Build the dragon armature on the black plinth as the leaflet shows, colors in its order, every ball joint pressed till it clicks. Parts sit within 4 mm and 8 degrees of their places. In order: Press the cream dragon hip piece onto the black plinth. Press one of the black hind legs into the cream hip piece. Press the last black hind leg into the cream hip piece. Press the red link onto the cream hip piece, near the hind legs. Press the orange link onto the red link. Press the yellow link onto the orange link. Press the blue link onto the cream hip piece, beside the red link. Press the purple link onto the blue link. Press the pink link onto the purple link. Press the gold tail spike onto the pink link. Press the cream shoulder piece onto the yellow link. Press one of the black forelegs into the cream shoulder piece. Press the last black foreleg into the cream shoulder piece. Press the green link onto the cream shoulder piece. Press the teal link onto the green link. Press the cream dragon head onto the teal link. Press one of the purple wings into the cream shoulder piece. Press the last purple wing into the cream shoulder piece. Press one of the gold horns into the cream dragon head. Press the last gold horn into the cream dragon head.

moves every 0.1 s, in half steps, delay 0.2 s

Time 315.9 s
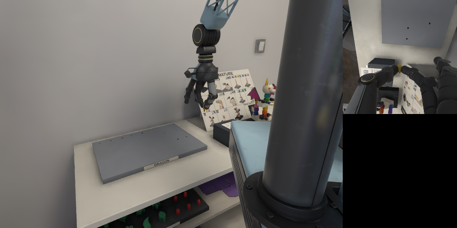C520 R539555447500600501451499587005t500484675i530595676m500512677r470595676e576405372

R602444526
R602444526499502498500
R602446526
R602446526500504500500
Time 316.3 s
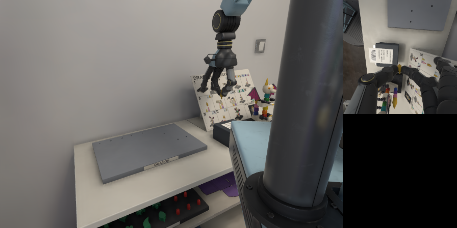C520 R559544453499600501451499587005t500484675i530595676m500512677r470595676e584401366

R604450526
R605450527
R607454527
R607458527499502498500
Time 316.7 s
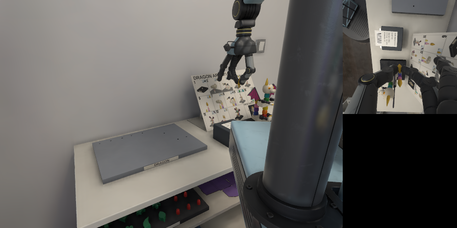C520 R579533459499600501453499588005t500484675i530595676m500512677r470595676e591399363

R607464527
R607474527500502500500t500512495m500483493
R595500524
R577526520
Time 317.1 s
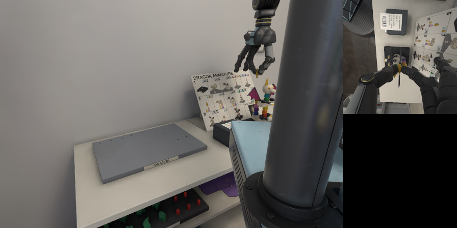C520 R601525465500600501454499589005t500484675i530595676m500512677r470595676e598400363

R542542511
R515540506
R499526498501500497500
hold
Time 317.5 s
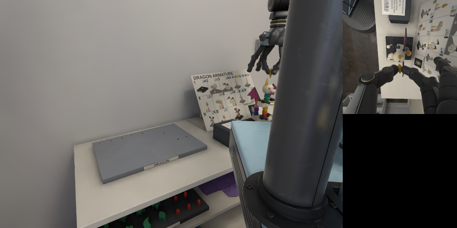C520 R614530468499600500454499589004t500485675i530595676m500513677r470595676e603404369

hold
hold
hold
hold
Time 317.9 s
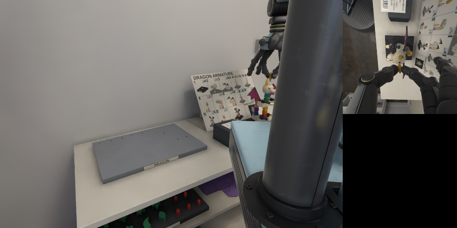C520 R614532468500600501454499589004t500485675i530595676m500513677r470595676e602404369

hold
R500508500503500501500
R500516500
R502518499503502501500
R502512499
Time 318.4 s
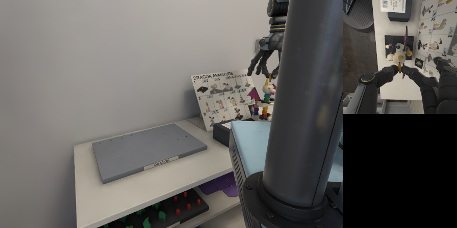C520 R613534468499600502454498589004t500485675i530595676m500513677r470595676e602404369

R500510500
R500510500
R500510500
R499508498
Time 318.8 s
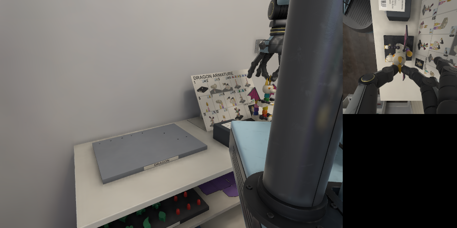C520 R614536468499600503455497589004t500485675i530595676m500513677r470595676e603404370

hold
R500502500
hold
hold
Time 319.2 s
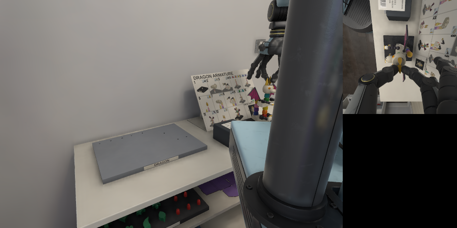C520 R614537468499600503455497589004t500485675i530595676m500513677r470595676e603405370

hold
R500506500
R500510500
R500510500
R500506500t500509496m500487495
Rt500503499m500496499
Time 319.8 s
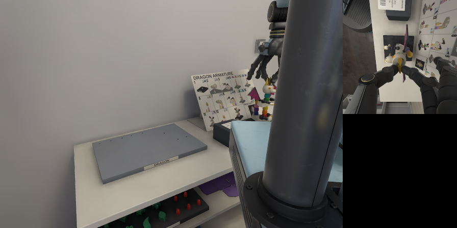C520 R614538468499600503455497589004t500485675i530595676m500513677r470595676e603405371

Rt500499500m500501500
hold
Rt500499500
Rt500499500m500501500
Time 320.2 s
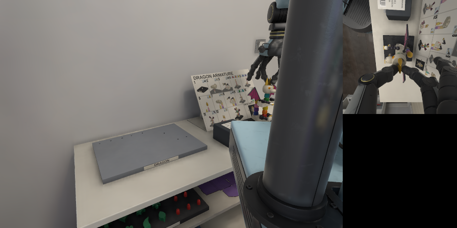C520 R614539468499600503455497589008t500483675i530595676m500515678r470595676e603405371

Rt500497500m500503500
Rt500495500m500504500
hold
Ri500513493m500503500r500513493
R500496500i500517491r500520489
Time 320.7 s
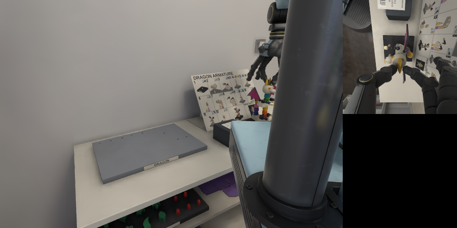C520 R614539468499600503455497589016t500479675i530595676m500518678r470595676e603405371

R500484500i500517490r500520488
R500466494t500497501i500515489m500503501r500515489
R495448472t500494501i500512491m500506501r500511492
R491436448t500491500i500509492m500509500r500507494
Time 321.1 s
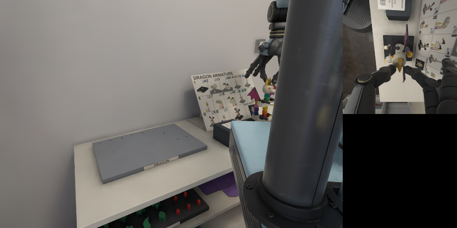C520 R614536468499600503455497589019t500478675i530615665m500520678r470617664e603404370

R487432432t500489500m500511500r500504496
R487436431t500489500i500502498m500511500r500502498
R487452445i500503497m500507500
R491468461i500503497
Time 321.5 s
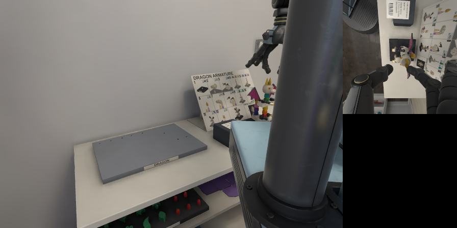C520 R612523456499600503455497589042t500467676i530620661m500532678r470624657e599397355

R495484480i500505496r500501500
Ri500505496
R500500500
Ri500503497
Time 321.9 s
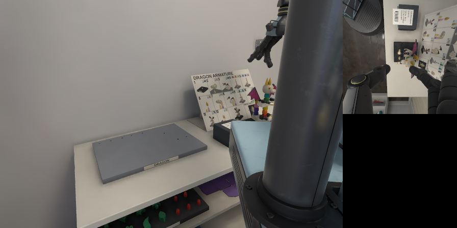C520 R611519451499600503455497589049t500463676i530622660m500535678r470625656e597394348

hold
hold
hold
hold
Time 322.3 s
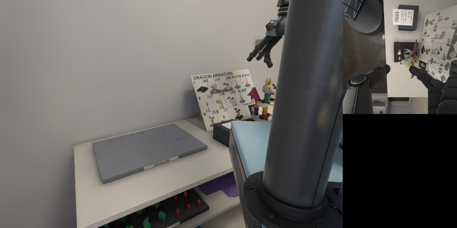C520 R611519451499600503455497589049t500463676i530624657m500535678r470625657e597394349

hold
hold
hold
hold
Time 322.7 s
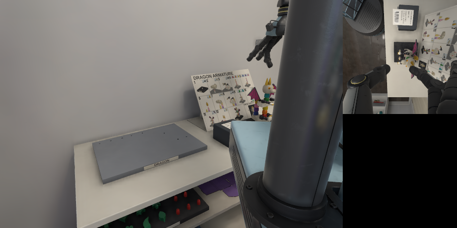C520 R610519451499600503455497589049t500463676i530625657m500535678r470625657e597394349

hold
hold
hold
hold
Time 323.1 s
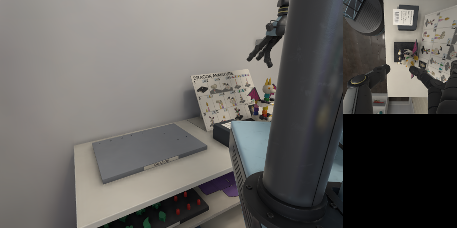C520 R610519451499600503455497589049t500463676i530625657m500535678r470625657e597394349

done
